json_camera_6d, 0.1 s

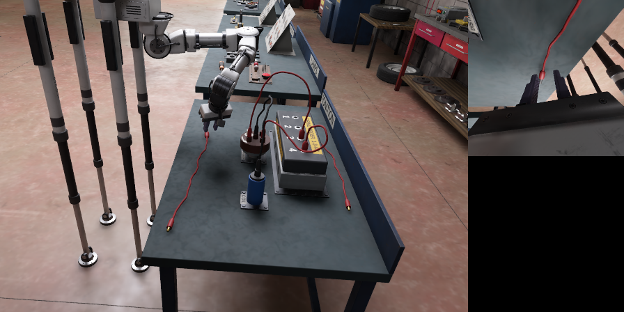R -90 -109 1354, -25 55 80, -89 19 -41, 30. Base. Camera 1502, 6 -85 -53
{"arm": {"position": [-0.090, -0.109, 1.354], "rotation": [0.373, 0.815, -0.444, -0.895, 0.189, -0.405], "gripper": 0.030}, "base": [0.000, 0.000, 0.000]}

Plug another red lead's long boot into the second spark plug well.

{"arm": {"position": [-0.097, -0.108, 1.369], "rotation": [0.240, 0.889, -0.389, -0.945, 0.121, -0.305], "gripper": 0.030}, "base": [0.000, 0.000, 0.000]}
